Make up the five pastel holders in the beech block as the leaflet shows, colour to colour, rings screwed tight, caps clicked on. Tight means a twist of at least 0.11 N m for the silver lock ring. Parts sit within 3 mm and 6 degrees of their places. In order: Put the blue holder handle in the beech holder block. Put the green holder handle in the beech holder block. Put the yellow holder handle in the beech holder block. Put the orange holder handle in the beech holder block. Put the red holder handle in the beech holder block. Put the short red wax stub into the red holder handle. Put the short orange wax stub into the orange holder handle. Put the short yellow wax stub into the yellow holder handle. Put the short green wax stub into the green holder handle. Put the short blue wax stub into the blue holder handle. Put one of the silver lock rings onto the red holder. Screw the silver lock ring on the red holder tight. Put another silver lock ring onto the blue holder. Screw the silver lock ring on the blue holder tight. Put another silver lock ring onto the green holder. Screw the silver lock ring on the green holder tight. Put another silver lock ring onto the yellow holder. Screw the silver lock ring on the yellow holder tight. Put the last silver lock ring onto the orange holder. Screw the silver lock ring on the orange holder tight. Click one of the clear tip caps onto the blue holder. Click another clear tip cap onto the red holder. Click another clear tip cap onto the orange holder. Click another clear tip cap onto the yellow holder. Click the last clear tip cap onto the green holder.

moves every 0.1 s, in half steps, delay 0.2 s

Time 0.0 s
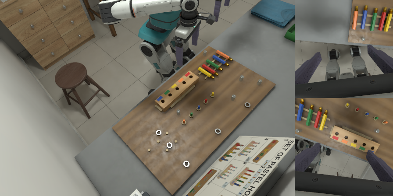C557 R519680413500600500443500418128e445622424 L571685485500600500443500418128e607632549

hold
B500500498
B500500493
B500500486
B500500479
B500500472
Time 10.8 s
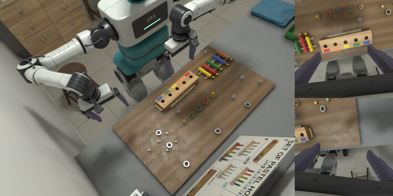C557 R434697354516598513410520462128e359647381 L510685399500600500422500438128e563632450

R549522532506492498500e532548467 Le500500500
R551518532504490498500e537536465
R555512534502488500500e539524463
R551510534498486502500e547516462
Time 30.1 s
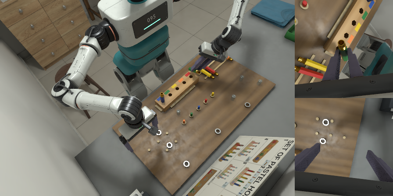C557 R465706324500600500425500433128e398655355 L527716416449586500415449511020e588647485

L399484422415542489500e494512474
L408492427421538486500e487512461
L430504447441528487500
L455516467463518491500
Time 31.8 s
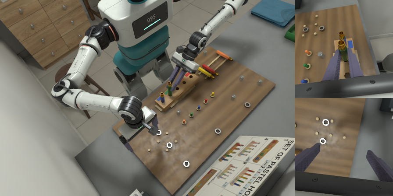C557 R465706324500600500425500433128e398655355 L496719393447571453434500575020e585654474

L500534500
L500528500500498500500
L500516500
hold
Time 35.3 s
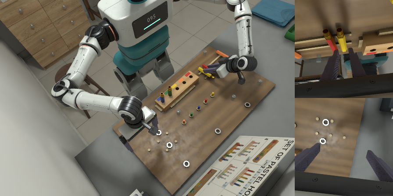C557 R465706324500600500425500433128e398654355 L548730429453571553425500433027e578651461

L500534500e502532500
L500534500
L502526500
L502520502500500498474
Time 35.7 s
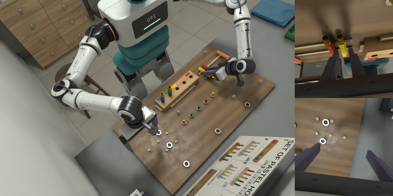C557 R465706324500600500425500433128e398654355 L548735429453571553425500434026e578655461

L500510500
hold
hold
hold
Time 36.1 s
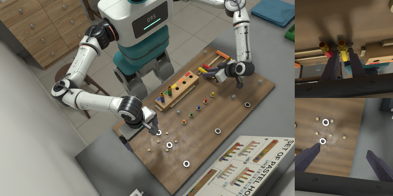C557 R465706324500600500425500433128e398654355 L548739429453571553425500433027e577658461

hold
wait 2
L500476500498500502500
L496452496492504505500
L475434484469514513500
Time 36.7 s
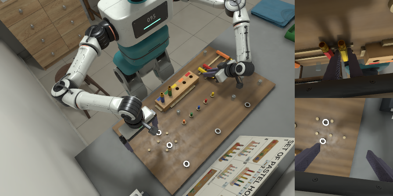C557 R465706324500600500425500433128e398654355 L548738429453571553425500433020e577658461

L451428470444528523500e529448558
L437436461424540526500e529458566
L428452454412546525500e530484572
L426464450407550519500e525502566
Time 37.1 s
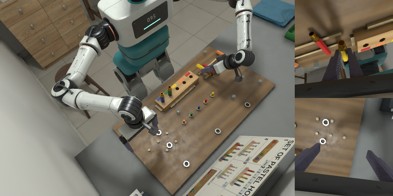C557 R465706324500600500425500433128e398654355 L543726425452577541419479445020e582649469

L426470450405552514500e521508563
L426476450404554506500
L426478450406552497500
L428482452407550489500
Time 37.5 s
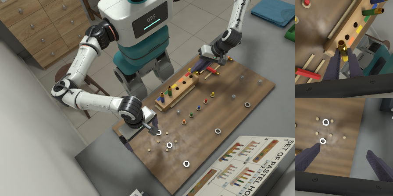C557 R465706324500600500425500433128e398655355 L527717415448586503415448505020e587647483

L432488455413544485500e506522522
L445500464431534485500e505520512
L462510475451524490500e502522504
L481518487473512494500
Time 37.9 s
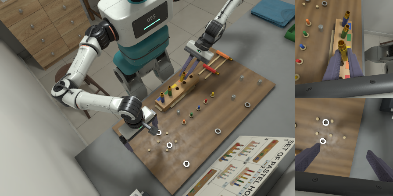C557 R465706324500600500425500433128e398654355 L511713405448578465426479564020e589652490

L494516494490504497500
L498510498
L498508500
hold
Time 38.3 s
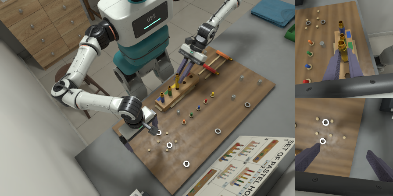C557 R465706324500600500425500433128e398654355 L506716401447571453433500574020e590656490

hold
hold
L500506500
L500514500
L500520500
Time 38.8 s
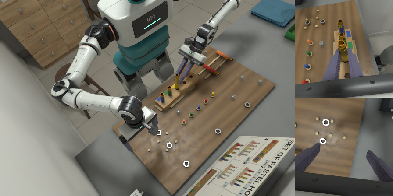C557 R465706324500600500425500433128e398654355 L506717402447571453433500574020e590656489

L500522500
L500528500
L500534500
L500532500
